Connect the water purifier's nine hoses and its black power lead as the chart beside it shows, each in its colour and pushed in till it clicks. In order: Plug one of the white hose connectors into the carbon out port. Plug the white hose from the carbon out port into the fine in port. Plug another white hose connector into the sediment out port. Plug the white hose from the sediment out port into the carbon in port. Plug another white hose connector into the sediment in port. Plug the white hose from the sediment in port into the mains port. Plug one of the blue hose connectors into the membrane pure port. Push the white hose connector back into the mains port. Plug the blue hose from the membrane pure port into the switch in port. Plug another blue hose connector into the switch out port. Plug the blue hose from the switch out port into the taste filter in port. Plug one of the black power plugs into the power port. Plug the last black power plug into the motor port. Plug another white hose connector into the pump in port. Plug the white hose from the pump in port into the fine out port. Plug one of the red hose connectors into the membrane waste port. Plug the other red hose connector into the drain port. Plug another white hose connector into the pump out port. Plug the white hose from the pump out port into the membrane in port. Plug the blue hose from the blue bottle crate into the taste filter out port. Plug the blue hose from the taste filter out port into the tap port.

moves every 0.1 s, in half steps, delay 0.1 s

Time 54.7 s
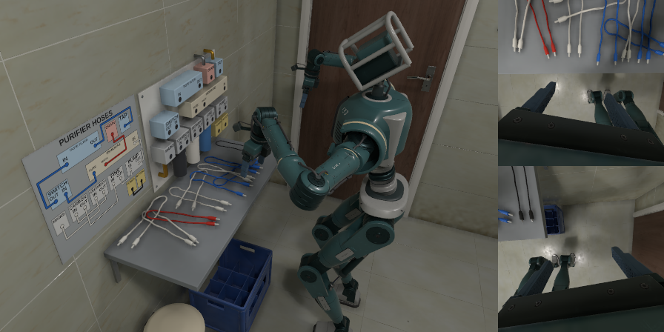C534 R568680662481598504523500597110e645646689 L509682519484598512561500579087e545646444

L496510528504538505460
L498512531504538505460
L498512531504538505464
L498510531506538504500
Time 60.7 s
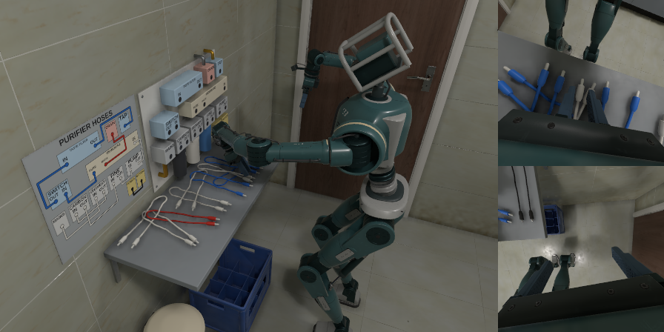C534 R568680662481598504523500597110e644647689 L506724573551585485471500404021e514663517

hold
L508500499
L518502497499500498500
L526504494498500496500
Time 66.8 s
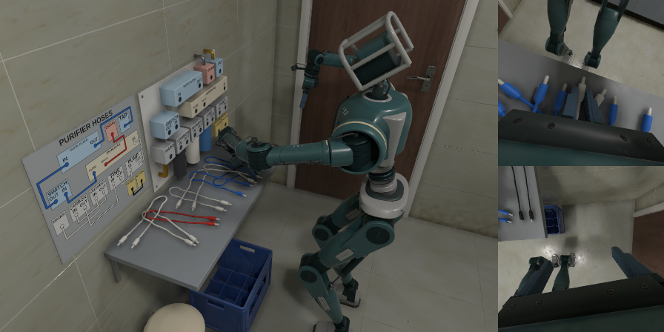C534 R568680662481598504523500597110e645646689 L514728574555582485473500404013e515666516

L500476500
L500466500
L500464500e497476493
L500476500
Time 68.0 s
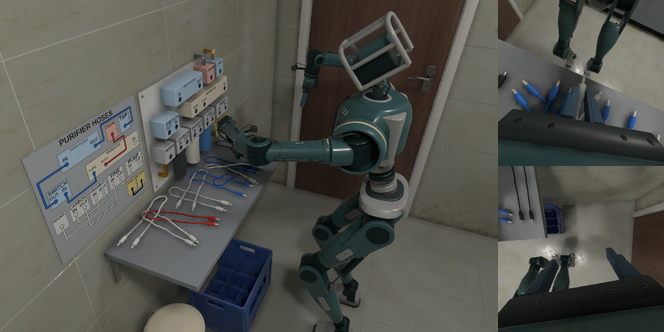C534 R568680662481598504523500597086e644647689 L514715577557582491483501401013e514660514

R491504493500512494460 L500438530500468496500e497472497
R483506490498518490460 L500434532500468494500
R479508487496522486460 L500432532500466494500
R478510483494528485500 L499432535501466493500
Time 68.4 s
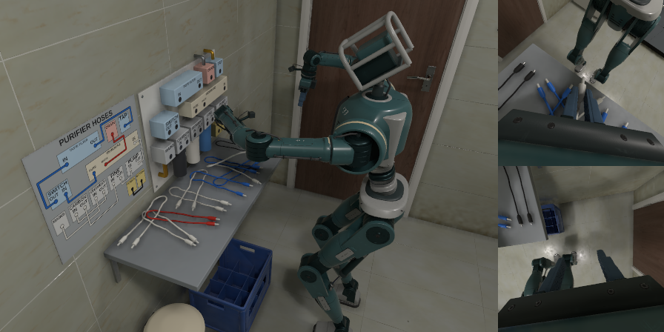C534 R565681659489599504535500594050e636645689 L514699584561579506510500400013e513654513

R475510482493532483500 L497430536502466495500
R473510481493532483500 L497430534502466495500e501470491
R472510479491532484500 L497430534502466495500e501468491
R472510479489532485500 L497430534502466495500e501470493
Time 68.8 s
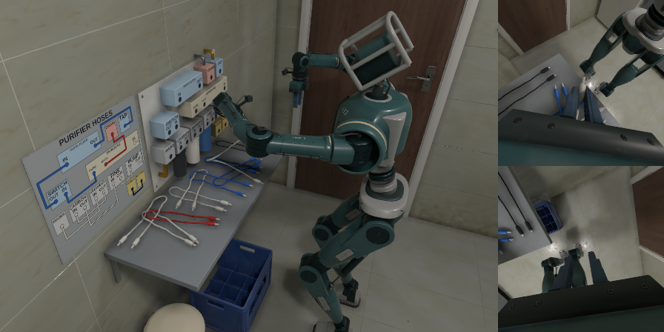C534 R560684655502600499556500583028e624643689 L513685592560577523535500406013e513648512

R472510479488532486500 L497430536502466495500e503472492
R471510477488532486500 L497428536504464494500e502472490
R471510477488532488500 L497426536504464494500e503468492
R471510477486532488500 L497426534504466494500e505464496
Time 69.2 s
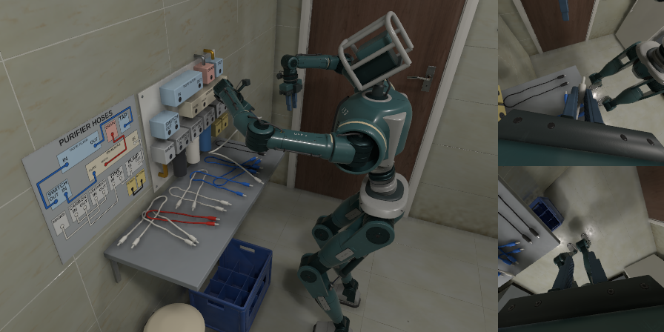C534 R553686650511599488574500567028e615643687 L513669599555574539558500419013e514642511

R469510478485532489500 L495426535505466496500e506468493
R469510476485530491500 L494422533505466496500e507466495
R469510476485530491500 L494420528503466497500e509460496
R468508476484532492500 L497418523503470497500e511456500
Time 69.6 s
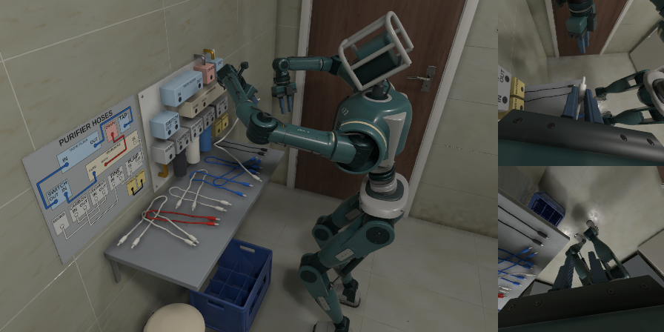C534 R547688646515596475586500550028e610644686 L512655606547571552575500433013e515636510

R469508476482532494500 L497420519504476498500
R466508475482532494500 L497422514504480498500
R466508475482532494500 L498426510504482498500
R467510477481532497500 L499432507502486499500
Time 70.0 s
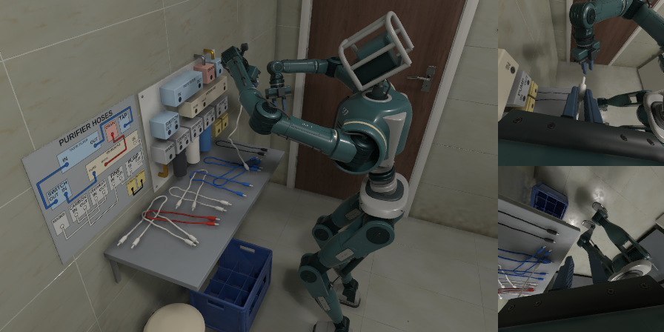C534 R540689641512591460596500528028e606646684 L511638609538569561585500448013e517627511

R465510478482532499500 L498436505502488499500e515464509
R465508478482532499500 L500440504502490499500e516466508
R464506476482532499500 L499442503502492499500e516470508
R462508477480532500500 L498444501502492499500
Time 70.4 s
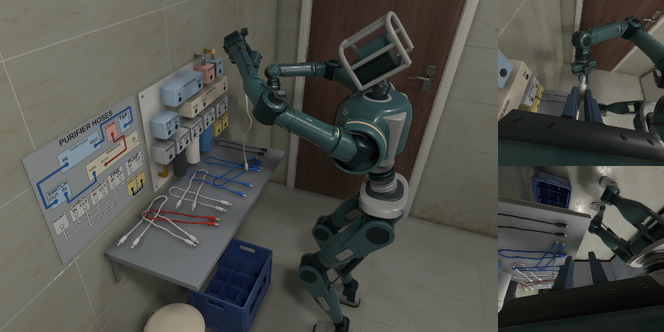C534 R532691635501583444600500502028e604650684 L511623610532568566590500456013e521618513

R462508477481532501500 L500444500502492499500
R463510479482532503500 L500444500502492499500
R464508480483532505500e510512504 L498444501500492500500
R466506481483530505500e510508504 L498446501500494500500
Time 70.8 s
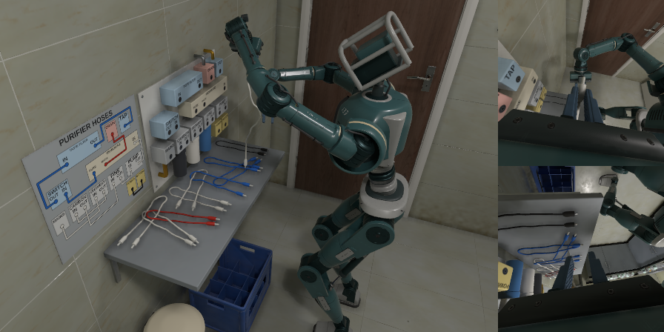C534 R524693631486574435598500478028e604653684 L510611610528568568592500461013e525613516

R470506484484526504500 L500446500502494499500
R478506488489520505500 L500454500502494499500
R484502492493514503500 L498464501500494500500
R491502495496508502500 L500476500
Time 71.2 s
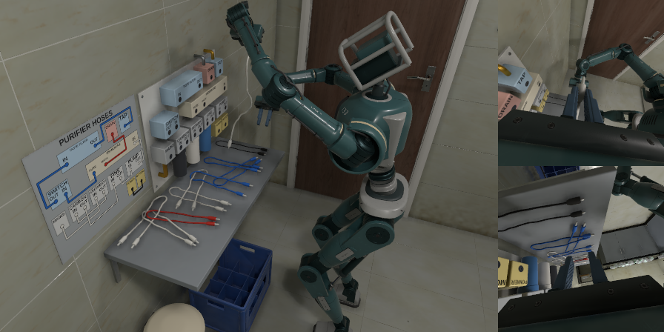C534 R519694628474568431594500465028e606655685 L510602611526567570594500465013e528609520

R495502498498504501500 L501488502500498500500
L500496500
hold
hold
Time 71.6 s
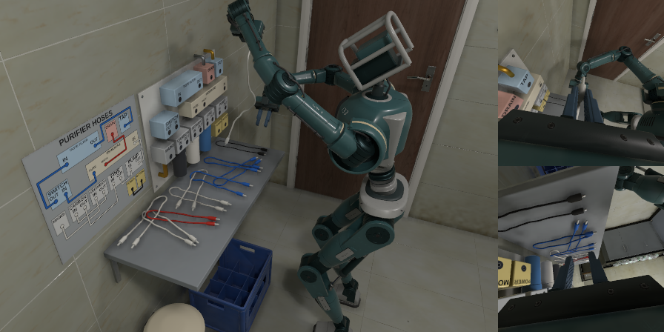C534 R518694628472567431592500462028e606656685 L510599611525567570594500466013e529607522

hold
hold
hold
hold
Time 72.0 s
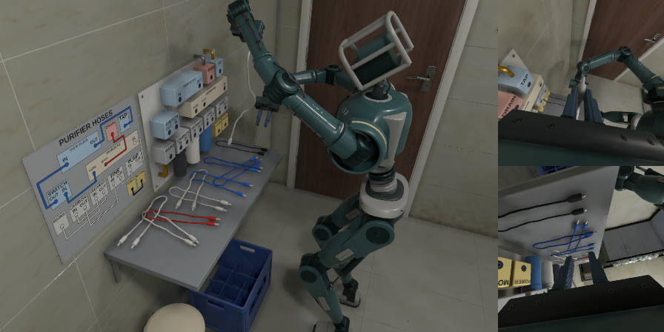C534 R518694628472567431592500462028e606656685 L510599611525567570594500466013e529607522

hold
hold
hold
hold
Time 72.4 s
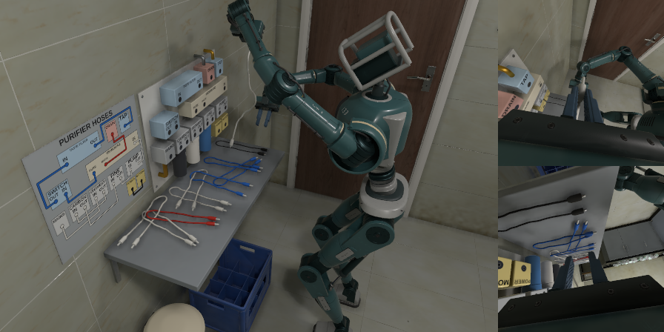C534 R518694628472567431592500462028e606656685 L510599611525567570594500466013e529607522

hold
hold
hold
hold
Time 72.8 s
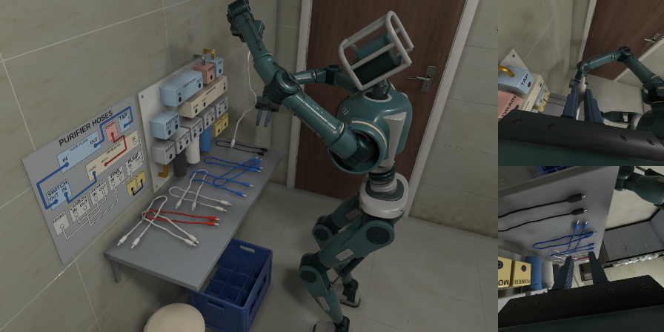C534 R518694628472567431592500462028e606656685 L510599611525567570594500466013e529607522

hold
hold
hold
hold
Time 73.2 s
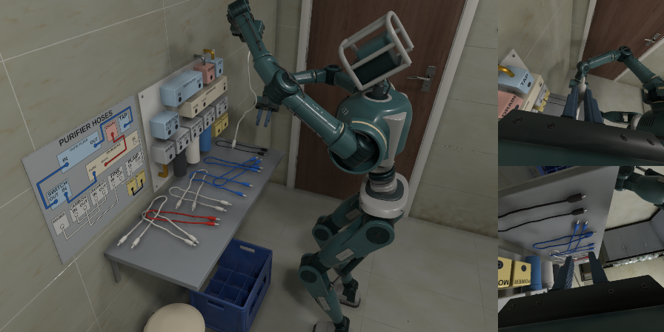C534 R518694628472567431592500462028e606656685 L510599611525567570594500466013e529607522

hold
hold
hold
hold
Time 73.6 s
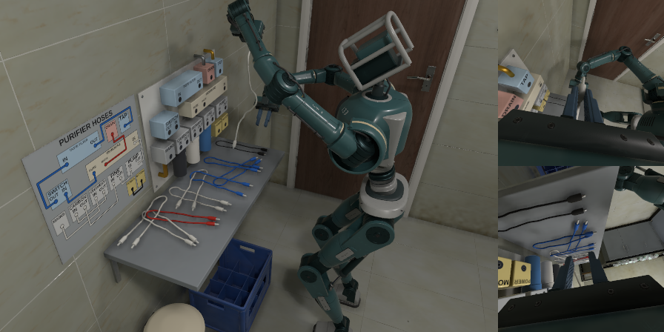C534 R518694628472567431592500462028e606656685 L510599611525567570594500466013e529607522

hold
hold
hold
hold
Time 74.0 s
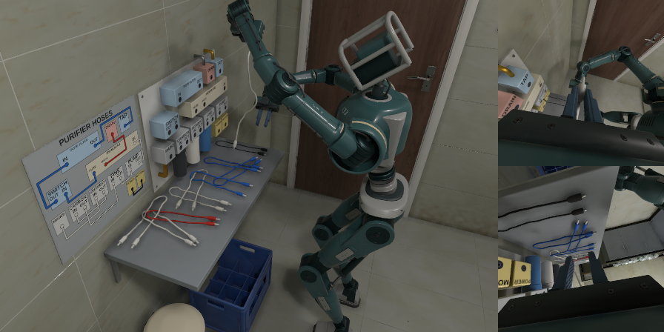C534 R518694628472567431592500462028e606656685 L510599611525567570594500466013e529607522

hold
hold
hold
hold
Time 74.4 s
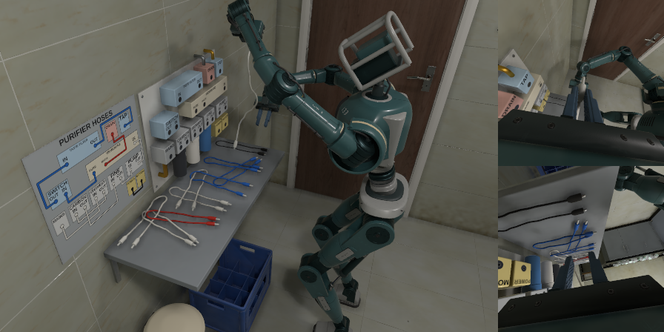C534 R518694628472567431592500462028e606656685 L510599611525567570594500466013e529607522

hold
hold
hold
hold
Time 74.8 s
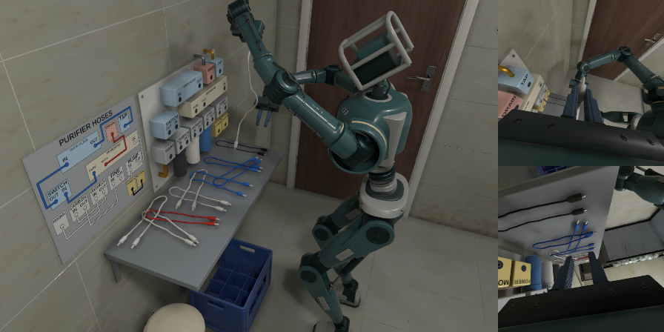C534 R518694628472567431592500462028e606656685 L510599611525567570594500466013e529607522

hold
hold
hold
hold
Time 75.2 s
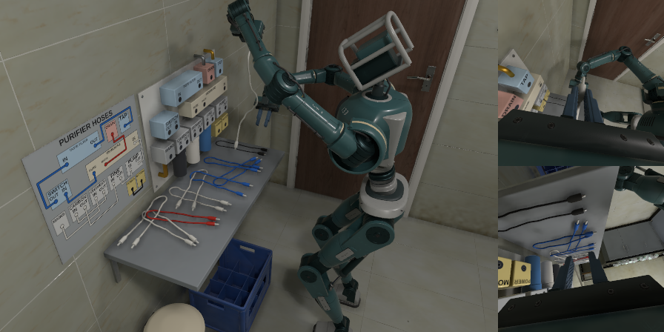C534 R518694628472567431592500462028e606656685 L510599611525567570594500466013e529607522

hold
hold
hold
hold
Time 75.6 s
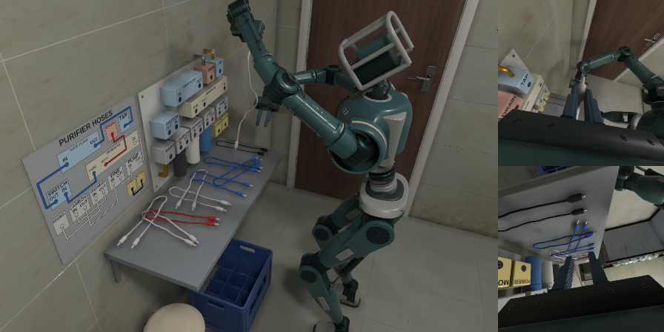C534 R518694628472567431592500462028e606656685 L510599611525567570594500466013e529607522

hold
hold
R487500490502498504500
R471500482502494506500
R457502475506490508500
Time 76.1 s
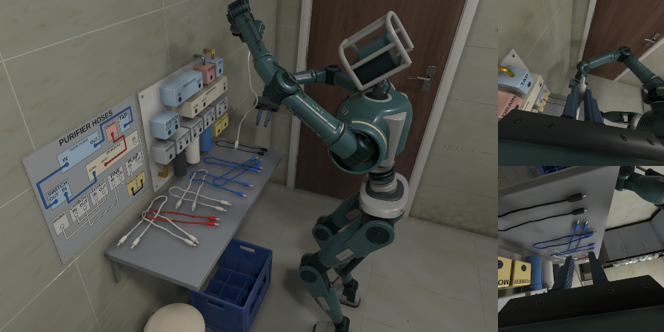C534 R516694626471567431593502463028e603656683 L510599611525567570594500466013e529607522

R448502469506486510500
R436502461506484515500
R430502457507484517500
R436502455506484515500
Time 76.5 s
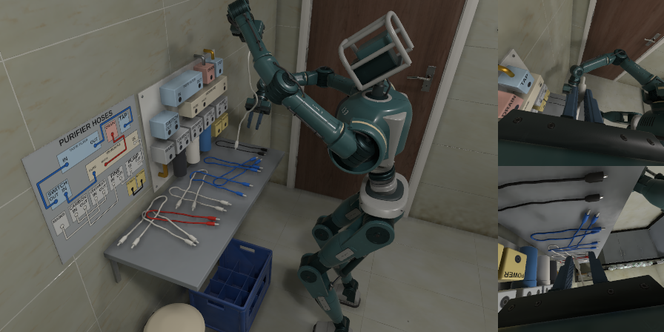C534 R504694619473567431596511473028e589657676 L510599611525567570594500466013e529607522

R449502454505488511500
R468504459504492509500e464494471
R483504468e482496484
R492502480e490498491
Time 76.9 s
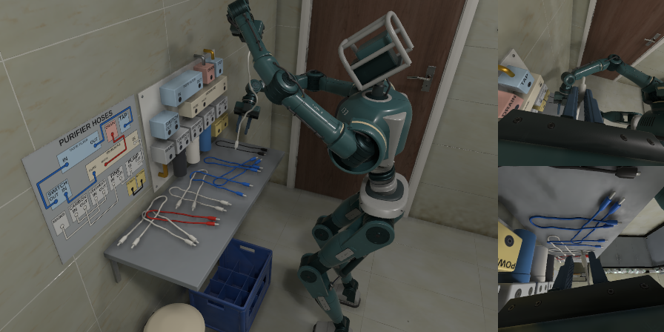C534 R495695610474568432596519482028e581657669 L510599611525567570594500466013e529607522

R497500488 Le504496498
R498500496
hold
hold
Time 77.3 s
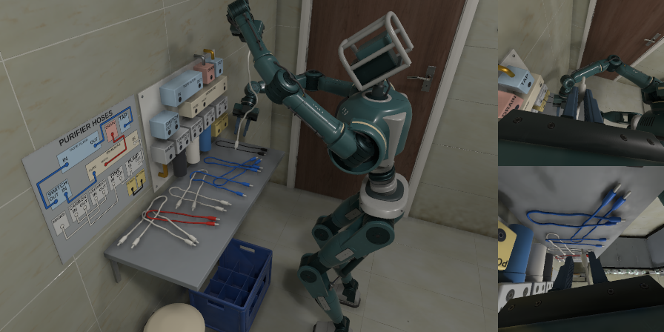C534 R494695608473568432596520482028e580657668 L510599611525567570594500466013e530606522

hold
hold
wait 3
R497504477496498502500
R492508456493498503500
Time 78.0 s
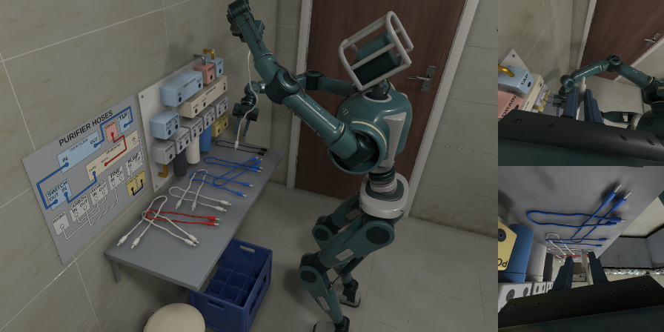C534 R494696606473567431596520482028e579658668 L510599611525567570594500466013e530606522

R491510447494498502500
R492506456497498503500
R494502470
R496502484498500501500
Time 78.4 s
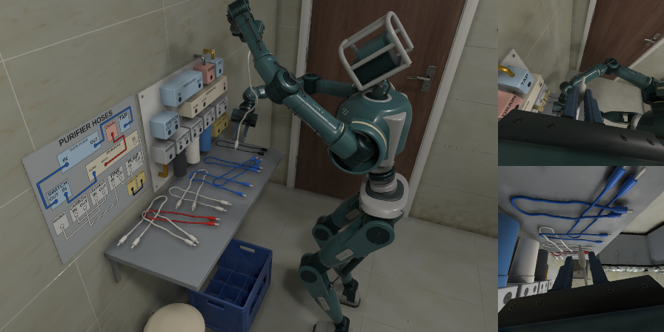C534 R492697597473564428596521483028e576660664 L510599611525567570594500466013e530606522

hold
hold
hold
R498500490502502499500
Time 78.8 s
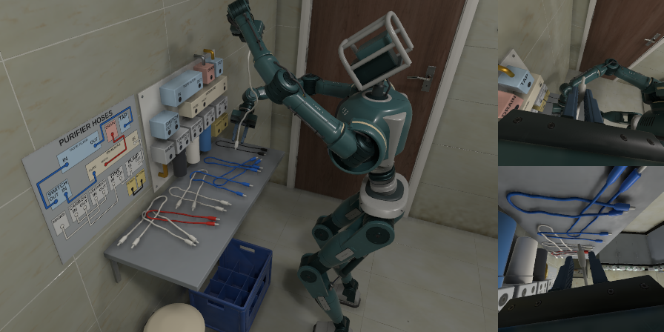C534 R492697596473564428596521483028e576660664 L510599611525567570594500466013e530606522

R496500480504502500500
R495500478
R496502484
R498502490
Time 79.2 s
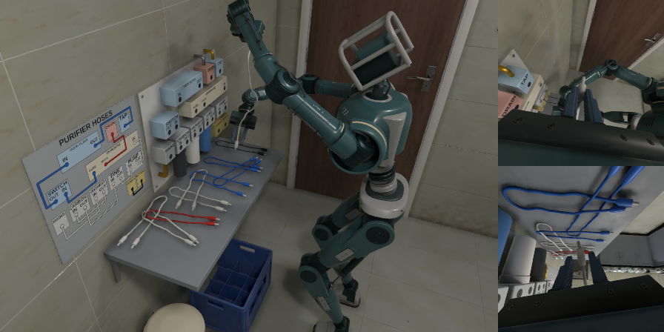C534 R491697592472565429596521482028e574659662 L510599611525567570594500466013e530606522

hold
hold
R500500500500500500472
hold
hold
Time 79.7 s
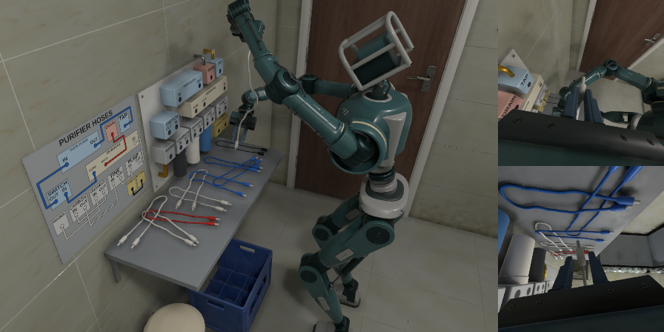C534 R491697592472565429596521482028e574659662 L510599611525567570594500466013e530606522

hold
hold
hold
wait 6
R503498503506496498500 L492512492500494500500
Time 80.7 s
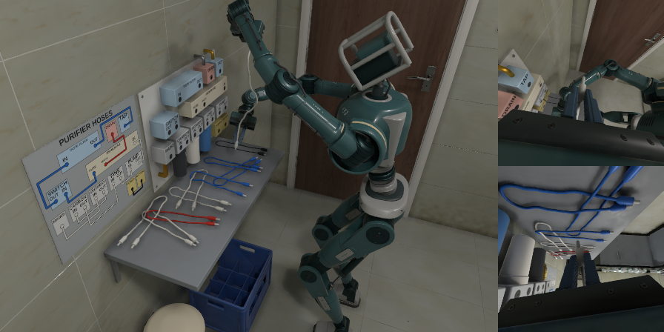C534 R491697592472565429596521482013e574659662 L510599611525567570594500466013e530606522

R506496504509492496500 L483528481498486501500
R510492504516486496500 L473544470498478501500
R514492507519482494500 L468554464496474502500
R516488508524480495500 L463564457494468500500e486516419
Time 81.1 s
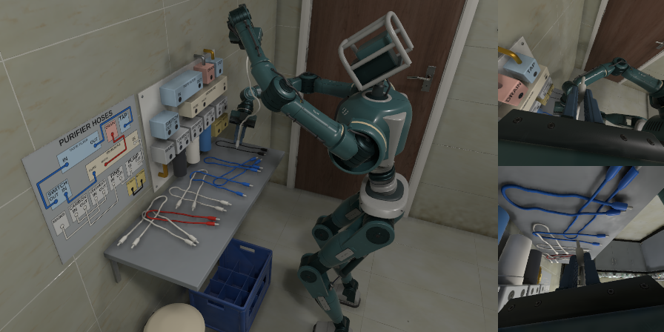C534 R493696593479572433598520491013e573657660 L506606606516568572598500478013e527609513

R517488510526478496500 L459572452494464500500e493516416
R517488510529476497500 L459574448494464500500e498516421
R515488511529476497500 L459574448494464500500e501518430
R515486511528476499500 L457574449496464500500e505516435
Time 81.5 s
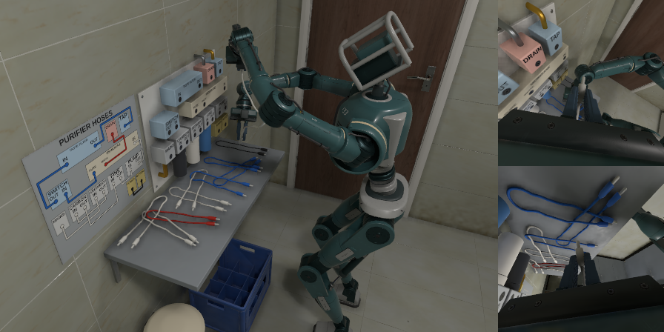C534 R497694595493586449598516514013e568648654 L496624594495571570600500507013e525614492

R515486511527476502500 L457574449496464500500
R515486511528476504500 L459574448493462499500
R514486512528476504500 L459574448493462499500
R514486512528474504500 L459576448495464498500
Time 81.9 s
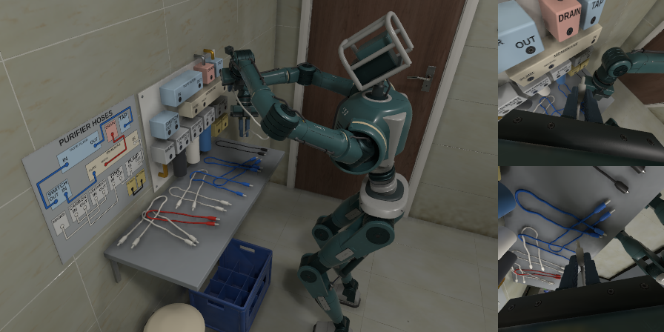C534 R499691597498593464594514532013e567643651 L489638585479574564595500532013e526616483

R513486510526474506500 L458576446495464498500e510510466
R513486510525476509500e502464488 L458576446494462496500e509506470
R512484512525476509500 L460574445494462496500e507508475
R509484511524474510500 L460574445495464498500e504512479
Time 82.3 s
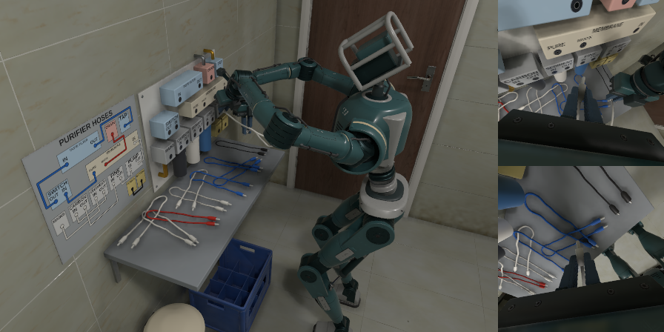C534 R502688599497599485584511553013e567634648 L479656572462577552581500559013e528619474

R508486510524474512500 L460576445497464497500e502514484
R508484510523476514500 L461576447496462495500
R508482510521476515500 L460572450496464495500
R508484510521474515500 L451564464497468497500
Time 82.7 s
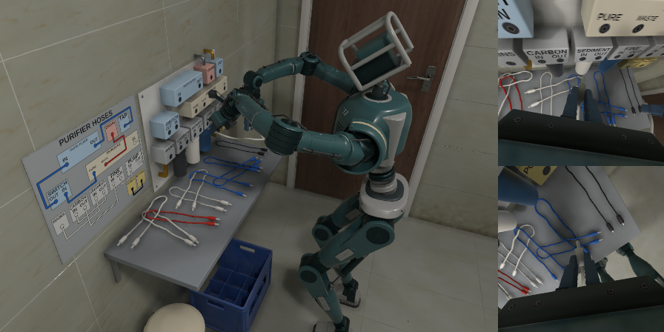C534 R504684601488599501572508569013e569629648 L470672560452579538562500579013e528623471

R508486510521474515500 L445552482497474497500
R506484510520474516500 L451534501497484499500
R506482508518474518500 L463516509500492500500
R507482506517474519500 L478506509500496500500e491498521
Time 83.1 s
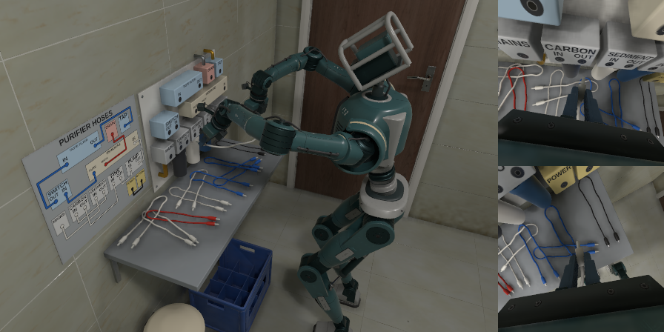C534 R506681603474596513556505583013e572624650 L460680559449581530551500586013e524625477

R507482506517476519500 L489502505e497492514
R505482507515476520500 Le500496504
R506482504513474521500
R505484502510476520500 L500502500
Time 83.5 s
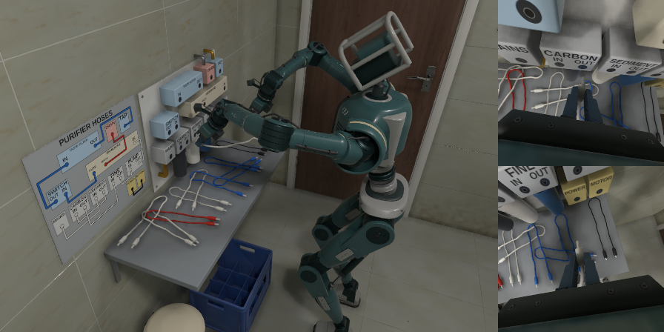C534 R507678604459590517541502591013e575621653 L458681559449581529550500587013e524624479

R503486503510480518500
R503490503508484514500 L500500500
R503492501505486511500e515490509
hold
